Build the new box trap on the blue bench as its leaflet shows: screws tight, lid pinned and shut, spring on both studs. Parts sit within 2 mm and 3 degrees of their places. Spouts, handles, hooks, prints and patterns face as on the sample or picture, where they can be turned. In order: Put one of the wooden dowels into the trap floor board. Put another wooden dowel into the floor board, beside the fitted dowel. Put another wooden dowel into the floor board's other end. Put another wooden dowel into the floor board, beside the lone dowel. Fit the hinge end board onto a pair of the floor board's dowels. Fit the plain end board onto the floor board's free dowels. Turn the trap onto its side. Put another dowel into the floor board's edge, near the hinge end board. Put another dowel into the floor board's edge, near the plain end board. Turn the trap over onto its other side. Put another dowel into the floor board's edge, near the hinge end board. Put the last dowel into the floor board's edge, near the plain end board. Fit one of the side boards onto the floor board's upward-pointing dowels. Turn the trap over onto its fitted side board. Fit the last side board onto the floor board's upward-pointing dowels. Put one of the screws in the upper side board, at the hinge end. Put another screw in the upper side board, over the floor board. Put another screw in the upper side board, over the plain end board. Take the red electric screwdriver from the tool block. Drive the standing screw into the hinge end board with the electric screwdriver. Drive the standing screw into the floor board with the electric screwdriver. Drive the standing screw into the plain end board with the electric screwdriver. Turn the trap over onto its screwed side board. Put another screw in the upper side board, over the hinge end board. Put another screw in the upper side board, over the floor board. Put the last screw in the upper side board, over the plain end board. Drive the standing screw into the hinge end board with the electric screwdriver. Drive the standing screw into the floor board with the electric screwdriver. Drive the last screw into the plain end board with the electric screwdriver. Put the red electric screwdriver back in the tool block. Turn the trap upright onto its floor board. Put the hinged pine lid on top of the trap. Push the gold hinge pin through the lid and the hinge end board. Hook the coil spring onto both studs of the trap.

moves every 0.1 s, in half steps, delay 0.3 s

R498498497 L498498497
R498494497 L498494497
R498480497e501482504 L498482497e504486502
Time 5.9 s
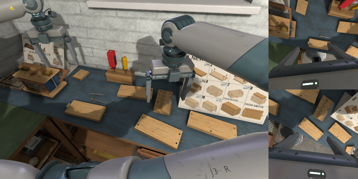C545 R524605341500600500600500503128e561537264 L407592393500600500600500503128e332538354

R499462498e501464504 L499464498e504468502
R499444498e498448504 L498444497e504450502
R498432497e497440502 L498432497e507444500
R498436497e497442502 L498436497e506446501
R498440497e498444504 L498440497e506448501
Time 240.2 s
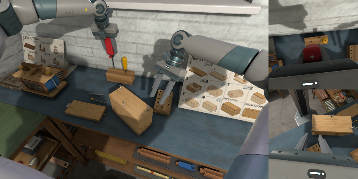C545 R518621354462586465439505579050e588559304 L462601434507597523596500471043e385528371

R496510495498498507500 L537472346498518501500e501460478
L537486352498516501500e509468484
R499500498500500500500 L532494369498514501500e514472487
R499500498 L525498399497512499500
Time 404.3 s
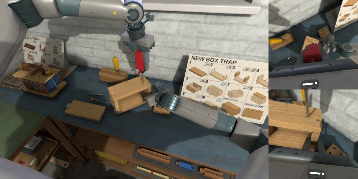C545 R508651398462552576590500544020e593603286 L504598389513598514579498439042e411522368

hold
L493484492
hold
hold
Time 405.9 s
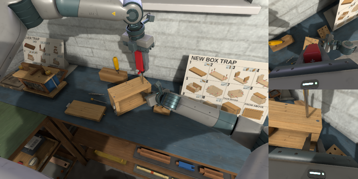C545 R507652397460553575588501547019e593601287 L504598388514598514576498435042e410523368

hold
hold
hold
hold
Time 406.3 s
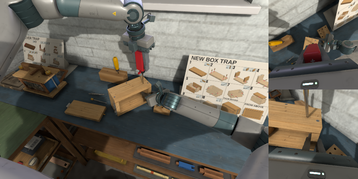C545 R507652397459553574588501548020e593601287 L504598388514598514576499435042e411523368

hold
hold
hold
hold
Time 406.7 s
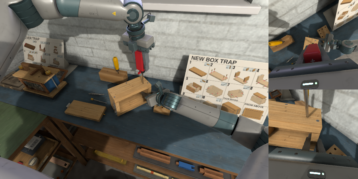C545 R508652397459553574588501548020e593601287 L504599388514598514576498435042e410523368

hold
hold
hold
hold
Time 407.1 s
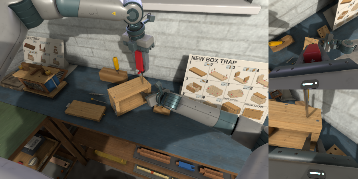C545 R507652397458552574587501548019e593600287 L504599388514598514575498434042e410523368

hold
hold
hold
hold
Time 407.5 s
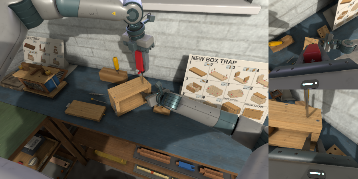C545 R507652397458553574587502549020e593600287 L504599388514598514575499434042e410523368

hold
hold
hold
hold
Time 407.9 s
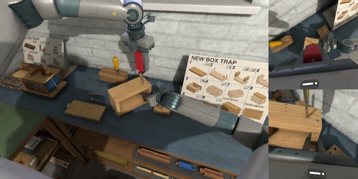C545 R507652397458553574587501549019e593600287 L504599388514598514575498434042e410523368

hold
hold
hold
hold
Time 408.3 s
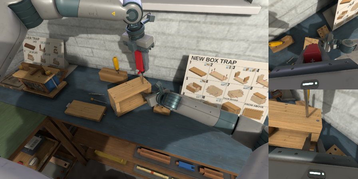C545 R507652397458553574587501549019e593600287 L504598388514598514575498433042e410523368

R502512499 L493486492496500508500
R500512500 L493484492497500509500
R503516501 L497484491499500511500
R504518499 L496486489504500511500
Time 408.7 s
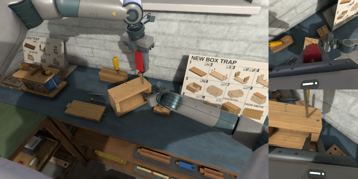C545 R507652397457552574587502549020e593600287 L504598388515598514575498433042e410523368

L498486488506500513500
L496484489510500516500
R504516499 L496486489510500516500
L495488491512500517500
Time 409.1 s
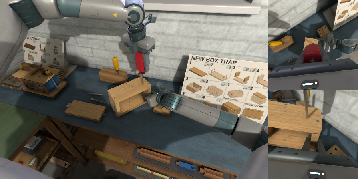C545 R507652397457552574587502550020e593601286 L505599388513598516575501434042e411522368

R504518499 L494488494510500518500
L492488496510500516500
hold
hold
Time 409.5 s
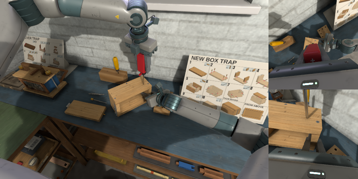C545 R507652398457550575587501549020e593602286 L506599386511597520575505434042e414520367

hold
L491488499505498509500
hold
hold
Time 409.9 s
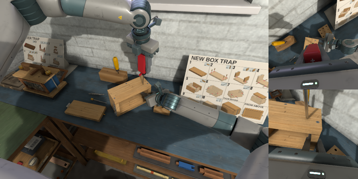C545 R507652398458552575587500549020e593602287 L506599385508597522574509433042e416520366

hold
hold
hold
hold
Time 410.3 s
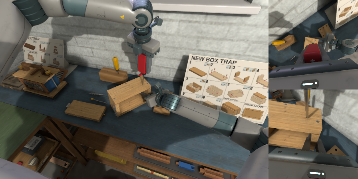C545 R506652397458551575587500549019e593602286 L506599385506598521574510434042e418520365

hold
hold
hold
hold
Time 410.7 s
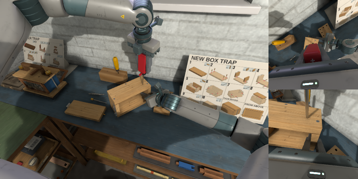C545 R506652397457551575587500550019e593602286 L506599385505598521574510434042e418520365

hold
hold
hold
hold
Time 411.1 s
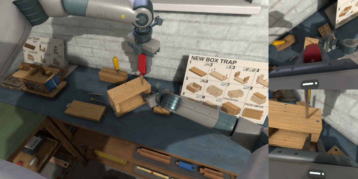C545 R506652397457551575587499550019e593602286 L506599385505598520574510434042e418520365

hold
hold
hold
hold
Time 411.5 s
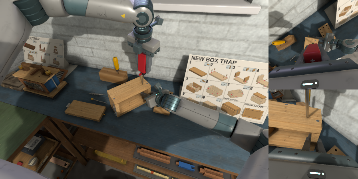C545 R506652397457550576587499550020e593603286 L506599385505598520574510433042e418520365

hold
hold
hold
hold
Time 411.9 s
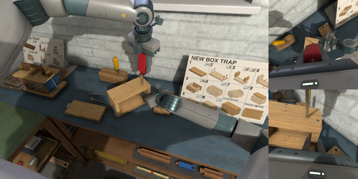C545 R506652397457549576587499550020e593603286 L506599385505598520574510433042e418520365

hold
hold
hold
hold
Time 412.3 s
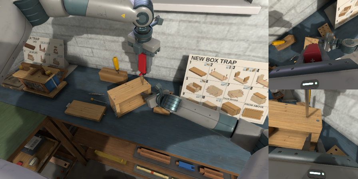C545 R506652397457550575587500550020e593603286 L506599385505598520574510433042e418520365

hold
L497498499501500502500
L501498496503500501500
L502498493505500503500
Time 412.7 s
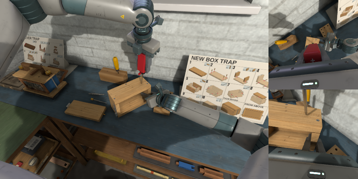C545 R507653397457551575587500550019e593602286 L505598385504597524574514434042e418518364

L502498493506500504500
L501496491508500504500
L502496493508500504500
L502496493
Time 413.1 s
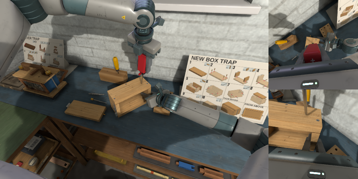C545 R507653397457551575587500550019e593602286 L506598385503596526574516435042e420518364

L502498493506500504500
L502498493506500504500
L501498491508500504500
L501498491508500504500
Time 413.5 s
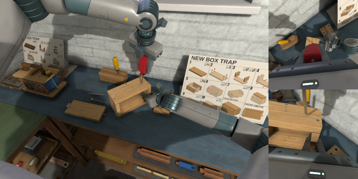C545 R507653397457551575587500550019e593602286 L506597383501595530574520435042e422516362

L501500491
L502500493506500504500
L502500493506500504500e519492487
Re498486513 L502498493508500504500
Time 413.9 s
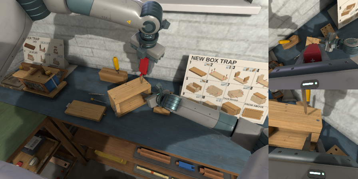C545 R507653397457551575587500550019e593602286 L507597382498594534573524436042e425515361

L502498493507500502500
L502500493507500502500
L502500493506500504500
L502500493506500504500
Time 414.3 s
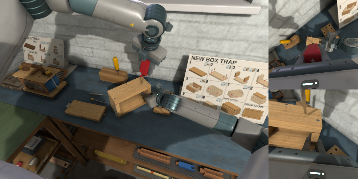C545 R507653397457551575587500550019e593602286 L508598381496593537572528437042e427513359

L502500493506500504500
hold
hold
hold
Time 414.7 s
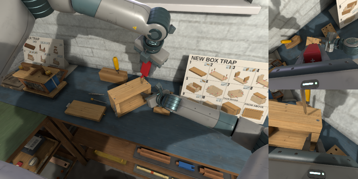C545 R507653397457551575587500550019e593601287 L508598380494591540572532438042e430512357

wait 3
L498500501
hold
hold
L498484501
L497466499
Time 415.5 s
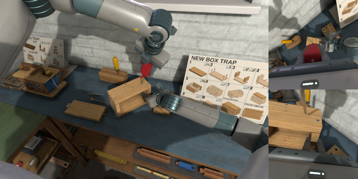C545 R507653397457551575587500550019e593601287 L508598380493591542571533438042e431512356

L497442499
L496430499
L491428503499498498500
L478436510
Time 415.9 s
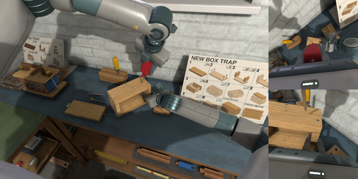C545 R507653397457551575587500550019e593601287 L508596380493591542571533438042e431511356

L451450523498494494500
L424464536496490493500e419484517
L391472547492486490500e386488526
L369474550490484491500e367494526
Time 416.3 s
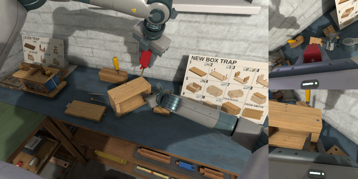C545 R507653397457551575586500550019e593601287 L507584380494591541572533439042e428507354

L359480539488484489500e356500523
L362488528489484491500e360506518
L381494530489484493500e382512512
L402498541491484492500e407520512
